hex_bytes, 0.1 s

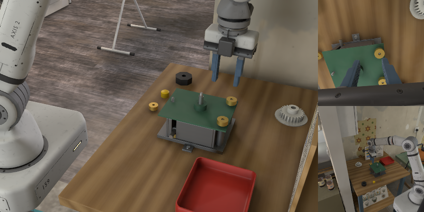R 161 415 727, -1 100 0, 90 1 -43, 42. Base. Camera 1412, 0 56 83, 100 0 0

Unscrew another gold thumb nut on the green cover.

8128438C280680E9269E1800800800
